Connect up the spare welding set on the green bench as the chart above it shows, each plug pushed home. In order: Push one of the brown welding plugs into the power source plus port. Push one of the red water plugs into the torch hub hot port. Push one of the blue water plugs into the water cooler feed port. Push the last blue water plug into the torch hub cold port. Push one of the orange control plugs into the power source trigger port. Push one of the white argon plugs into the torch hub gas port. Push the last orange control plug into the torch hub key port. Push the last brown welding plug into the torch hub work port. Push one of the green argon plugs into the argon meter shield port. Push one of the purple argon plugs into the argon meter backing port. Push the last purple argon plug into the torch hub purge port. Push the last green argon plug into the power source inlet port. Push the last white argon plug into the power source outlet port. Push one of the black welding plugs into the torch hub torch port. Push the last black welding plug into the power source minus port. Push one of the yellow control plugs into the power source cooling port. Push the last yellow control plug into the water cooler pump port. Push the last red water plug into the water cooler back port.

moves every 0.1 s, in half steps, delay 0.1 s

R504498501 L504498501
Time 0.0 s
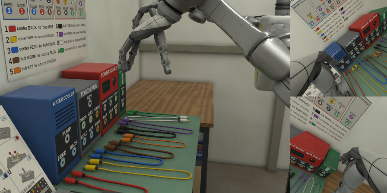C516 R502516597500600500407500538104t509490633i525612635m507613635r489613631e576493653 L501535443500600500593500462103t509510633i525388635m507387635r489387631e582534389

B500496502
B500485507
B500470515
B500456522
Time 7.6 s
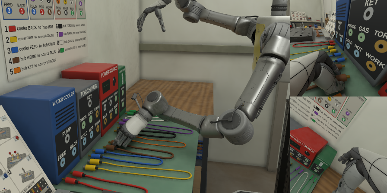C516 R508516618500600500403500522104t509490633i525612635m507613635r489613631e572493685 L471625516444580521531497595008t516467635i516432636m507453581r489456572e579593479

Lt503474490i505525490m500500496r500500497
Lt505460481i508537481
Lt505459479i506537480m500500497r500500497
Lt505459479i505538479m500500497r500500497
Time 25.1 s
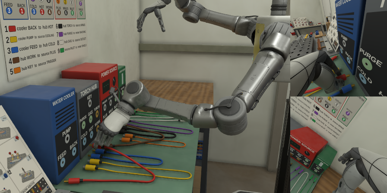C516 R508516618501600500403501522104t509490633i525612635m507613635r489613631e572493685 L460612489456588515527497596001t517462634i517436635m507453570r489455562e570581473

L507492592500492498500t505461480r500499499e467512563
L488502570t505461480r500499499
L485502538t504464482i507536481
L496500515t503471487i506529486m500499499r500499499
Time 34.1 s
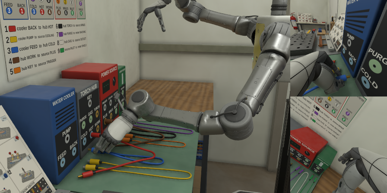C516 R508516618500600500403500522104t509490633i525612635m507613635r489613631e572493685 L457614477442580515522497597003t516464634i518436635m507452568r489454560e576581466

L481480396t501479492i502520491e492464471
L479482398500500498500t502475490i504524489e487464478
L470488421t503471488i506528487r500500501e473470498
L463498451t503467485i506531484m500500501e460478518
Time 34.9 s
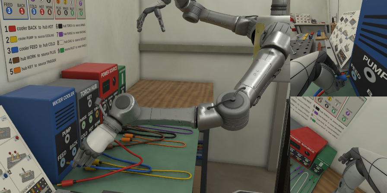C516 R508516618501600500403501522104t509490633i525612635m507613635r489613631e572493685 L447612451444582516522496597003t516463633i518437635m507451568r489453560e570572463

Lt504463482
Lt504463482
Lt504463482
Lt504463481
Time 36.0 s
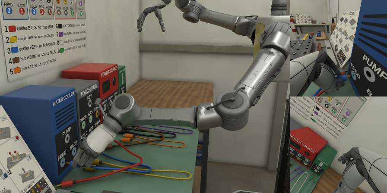C516 R508516618500600500403500522104t509490633i525612635m507613635r489613631e572493685 L446612451444582515522497597002t516463633i518437635m507451568r489453560e570572464

L485494508t504463482
L487494506t504463482
L490496503t504463482
L494496503t504463481
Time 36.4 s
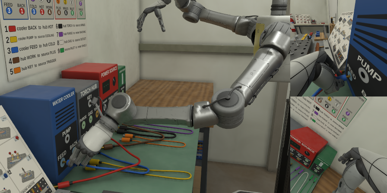C516 R508516618500600500403500522104t509490633i525612635m507613635r489613631e572493685 L443612452445582515522497597002t516463633i518436635m507451568r489453560e567571467

L496494503t504463482
L499496504t504463482
L501496504t504463482
Lt504463482
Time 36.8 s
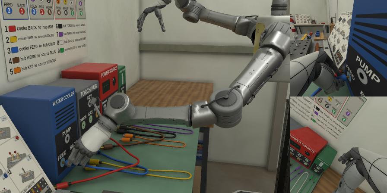C516 R508516618500600500403500522104t509490633i525612635m507613635r489613631e572493685 L443612452444582515522497597002t516463633i517436635m507451568r489453560e566571467

Lt504463482
Lt504463482
Lt504463482
Lt504463482
L496496503t504463482
L489496506t504463482
L485496506t504463481
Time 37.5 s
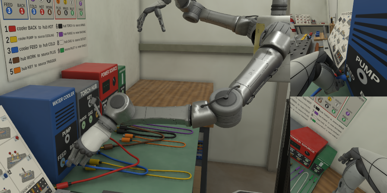C516 R508516618500600500403500522104t509490633i525612635m507613635r489613631e572493685 L442612452444582515522497597002t516463633i517437635m507451568r489453560e565571468

L485496506t504463481
L483494509t504463481
L481496509t504463481
L483498507t504463481
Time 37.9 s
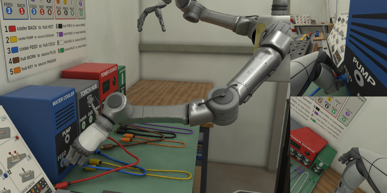C516 R508515617500600500403500522104t509490633i525612635m507613635r489613631e572493685 L439612452445582515522497597003t516463633i517437635m507451568r489453560e562570471

Lt504463482
L495496505t504463481
L501496504t504463481
L503496504t504463482
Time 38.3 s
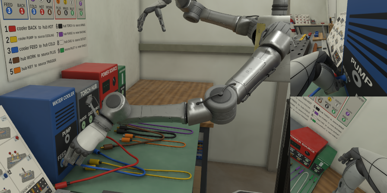C516 R508516618500600500403500522104t509490633i525612635m507613635r489613631e572493685 L439612452445582515522497597002t516463633i517437635m507451568r489453560e563570471

Lt504463482
Lt504463482
Lt504463482
Lt504465483i507534481
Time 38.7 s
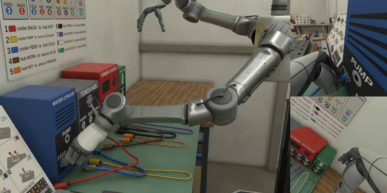C516 R508516618500600500403500522104t509490633i525612635m507613635r489613631e572493685 L440612453445582515522497597002t516463633i517437635m507451568r489453560e563570470

Lt502482494i503518493
Lt500501500i501500500
Li500499500
hold
Lt500501500i500500499
hold
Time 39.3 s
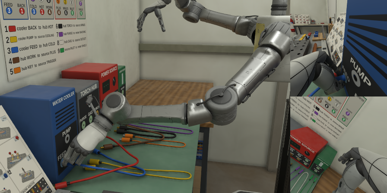C516 R508516618500600500403500523104t509490633i525612635m507613635r489613631e572493685 L439612453444582515523497597006t516465633i517433635m507451568r489453560e563570470

Lt499506500i500496500m500501501r500501501
Lt499507500i499493500m500502504r500502505
Li499492500m500503506r500503507
Lt500501501i499497501m499501510r500502509
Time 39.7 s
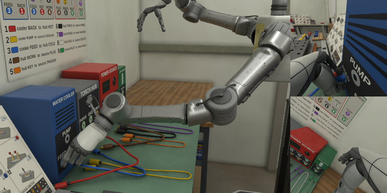C516 R508516618500600500403500522104t509490633i525612635m507613635r489613631e572493685 L439612453444582516523497597015t515471633i516426635m507454573r489456566e563570470

L518480499t501497501i500502501m499500509r500501507
L542454498500502500500
L563452515500510502500i500503499m500499502r500500501e552502442
L571470546500520502500t501491498i501509498m500500499r500500499e562508442
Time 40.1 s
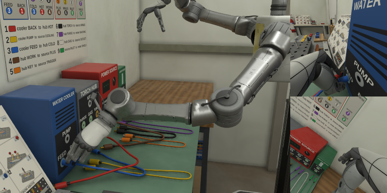C516 R508516618501600500403501522104t509490633i525612635m507613635r489613631e572493685 L446606454444581517525497597011t515468634i517429636m507453580r489457571e570570463

L565490573502526502500t500499500i500502500m500499500r500501500e555512460
L549496590502532502500t500496499i500504499m500500499r500500499e541512476
L541498599502534502500t499504501i499498501m500500501r500500501e530512486
L537500602502534502500e523512491
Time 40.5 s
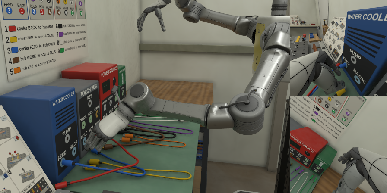C516 R508516618501600500403501523104t509490633i525612635m507613635r489613631e572493685 L457604471448580528544498590005t516465634i517433635m507453579r489457571e581573456

L538512596502532502500e522514497
L541532587502530502500
L532532564502522502500
L516518530502512500500
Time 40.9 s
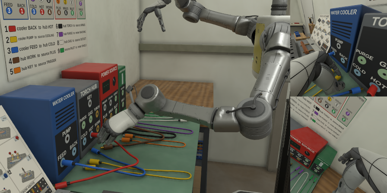C516 R508516618500600500403500522104t509490633i525612635m507613635r489613631e572493685 L464610489453580538561498580009t516468634i516431636m507453580r489457572e586577456

hold
L502498502
hold
hold
hold
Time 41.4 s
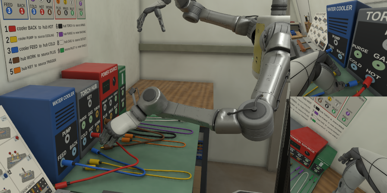C516 R508516618500600500403500522104t509490633i525612635m507613635r489613631e572493685 L465610489454579540562497578009t516468634i516431636m507453580r489457572e586577455

hold
L502496500
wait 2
L501500504
L484514516
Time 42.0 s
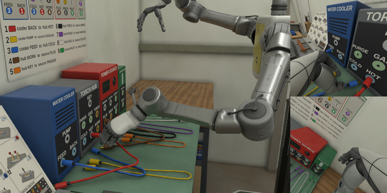C516 R508516618500600500403500522104t509490633i525612635m507613635r489613631e572493685 L464610489454579540562497578009t516468634i516431636m507453580r489457572e586577455

L466528531500502500500
L457536537498504500500
L462538534
L475536522e475514536
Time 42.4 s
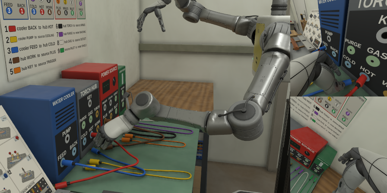C516 R508516618500600500403500522104t509490633i525612635m507613635r489613631e572493685 L456618496455580540564497577009t516468634i516431636m507453580r489457572e579581464

L488534514500500502500e484512527
L495528505
L498520500
L500510498
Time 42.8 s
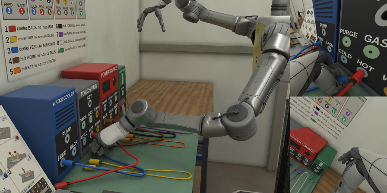C516 R508516618500600500403500522104t509490633i525612635m507613635r489613631e572493685 L454625497455580540564497577009t516468634i516431636m507453580r489457572e578583468

hold
L502498500500500500500
Lt500497500i500503500
Lt501494500i501506500
L502498502
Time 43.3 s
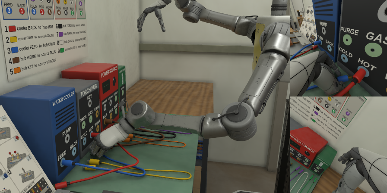C516 R508516618500600500403500522104t509490633i525612635m507613635r489613631e572493685 L454625497455579540564497577007t516467635i517433636m507453580r489457572e578583468

Lt500499500i500504500
Lt501484495i502516494m500500498r500500498
Lt503470487i505529486m500500496r500500497
Lt504466485i506532484r500500497
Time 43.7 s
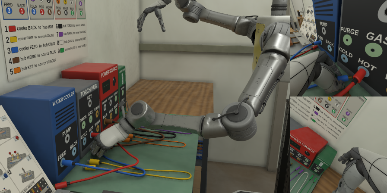C516 R508516618500600500403500522104t509490633i525612635m507613635r489613631e572493685 L454625497455580540564497577003t516465635i517436636m507453579r489457571e578583468

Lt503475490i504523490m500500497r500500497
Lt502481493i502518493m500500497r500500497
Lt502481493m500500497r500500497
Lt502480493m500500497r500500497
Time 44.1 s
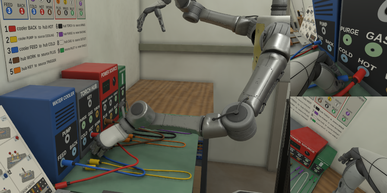C516 R508516618500600500403500522104t509490633i525612635m507613635r489613631e572493685 L454625497455580540564497577003t516464634i517437635m507453575r489457567e578583468

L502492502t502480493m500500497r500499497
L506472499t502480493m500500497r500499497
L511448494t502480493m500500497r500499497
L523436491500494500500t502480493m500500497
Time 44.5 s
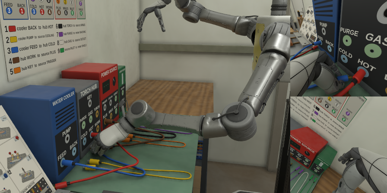C516 R508516618500600500403500522104t509490633i525612635m507613635r489613631e572493685 L454622497455580540564497577003t516464634i517437635m507453571r489456563e578582466

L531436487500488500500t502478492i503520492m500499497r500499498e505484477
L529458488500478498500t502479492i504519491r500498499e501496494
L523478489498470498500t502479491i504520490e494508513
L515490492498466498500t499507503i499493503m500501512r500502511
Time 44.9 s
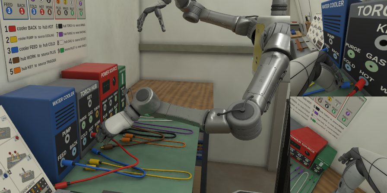C516 R508516618500600500403500522104t509490633i525612635m507613635r489613631e572493685 L459611493451580535554497584000t518455632i518445633m507452568r489454560e580581463

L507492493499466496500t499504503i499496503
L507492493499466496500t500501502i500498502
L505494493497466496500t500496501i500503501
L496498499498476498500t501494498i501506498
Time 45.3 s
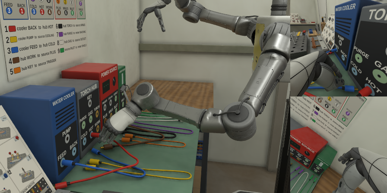C516 R508516618500600500403500522104t509490633i525612635m507613635r489613631e572493685 L461610491445581520530497595000t517457635i518442636m507453580r489456571e576584470

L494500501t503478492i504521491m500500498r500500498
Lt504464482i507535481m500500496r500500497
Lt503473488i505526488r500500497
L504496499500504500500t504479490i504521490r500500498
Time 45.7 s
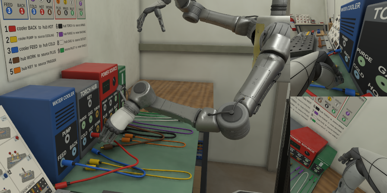C516 R508516618500600500403500522104t509490633i525612635m507613635r489613631e572493685 L460611490445582517525497597000t518454634i518444635m507453577r489456569e575584472

L506496497500514502500t502489494i502511494m500501500
L507498495500526502500t499505498i500495499m500500503r500500502
L509498495500532502500t498515500i499485501m500500504r500500503
L511496492500534502500t497515501i498485502r500500503
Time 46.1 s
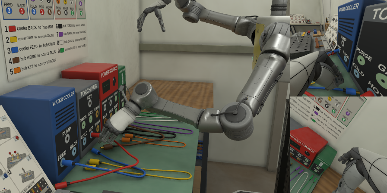C516 R508516618500600500403500522104t509490633i525612635m507613635r489613631e572493685 L461611490447581525540497592000t517459633i518439635m507453579r489456570e579583466

L511496492500534502500t498511501
L509498493500532502500t499503500e522476458
L509498493502532502500i500499500e518472459
L507496493502530502500e515474465
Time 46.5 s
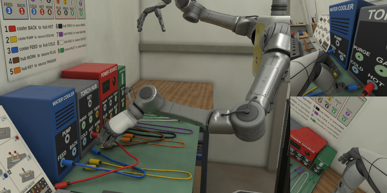C516 R508516618500600500403500522104t509490633i525612635m507613635r489613631e572493685 L462611489454580537560497580012t515469633i516429636m507453580r489456571e584578457

L505496495500520502500t500499501e509484480
L504496499500508502500
hold
hold
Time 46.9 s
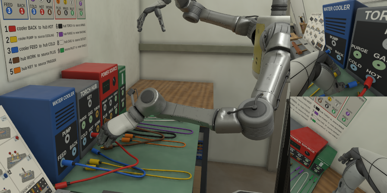C516 R508516618500600500403500522104t509490633i525612635m507613635r489613631e572493685 L463610488457580542567498574011t515469634i517429636m507453580r489456571e586576454

hold
hold
L502500502
Lt500499500
hold
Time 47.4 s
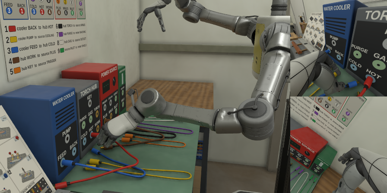C516 R508516618500600500403500522104t509490633i525612635m507613635r489613631e572493685 L463611488457580542567498574011t515468634i517429636m507453580r489456571e586576454

hold
L481520521
L461542540
L458552543
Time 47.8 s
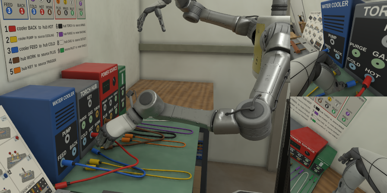C516 R508516618500600500403500522104t509490633i525612635m507613635r489613631e572493685 L459615492457580542567497574010t516468634i517429636m507453580r489456571e582579460

L470552533500498500500
L486542518e483516535
L497528508e491510520
L502512500
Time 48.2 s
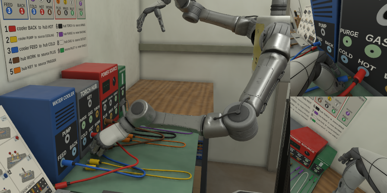C516 R508516618500600500403500522104t509490633i525612635m507613635r489613631e572493685 L454625496457580542567497575010t516468634i517429636m507453580r489456571e579583466

hold
L502502502i499500500
hold
Lt501498500i500503500
